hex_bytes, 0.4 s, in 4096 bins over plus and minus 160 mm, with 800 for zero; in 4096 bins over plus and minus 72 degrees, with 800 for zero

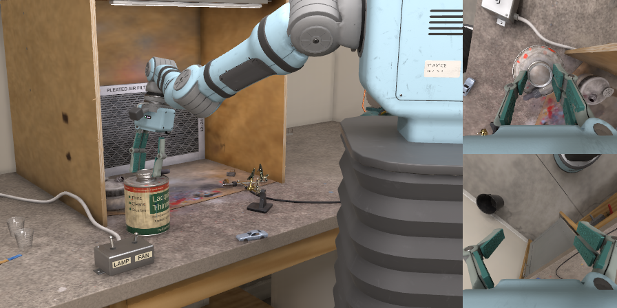R 787 226 1325, 0 100 0, -99 0 11, 120. L -202 337 1267, -16 98 -14, -86 -7 50, 47. Camera 1353, 0 23 97, 100 0 0

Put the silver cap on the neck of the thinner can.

8018008008008008000008067FC7FA8037FC8097C4
